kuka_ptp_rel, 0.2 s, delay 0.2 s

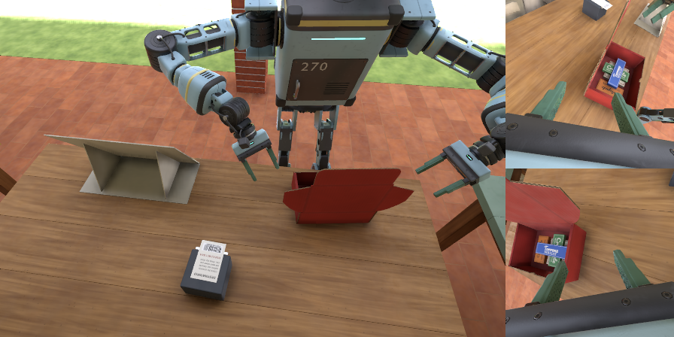R joints 109 70 -109 124 71 -38 44, 465 -237 181, 45 44 -78, 37 -88 -28, 70. L joints 88 56 -73 89 122 -57 -55, 551 221 239, 19 -77 -62, -96 -27 4, 70. Torso joints 481. Base. Camera 990 -275 867, -62 0 -79, 1 100 0

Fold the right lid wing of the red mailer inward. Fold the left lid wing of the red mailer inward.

R: PTP_REL {A1 -0.61, A2 -1.35, A3 1.65, A4 -4.55, A5 12.35, A6 1.06, A7 -18.52}
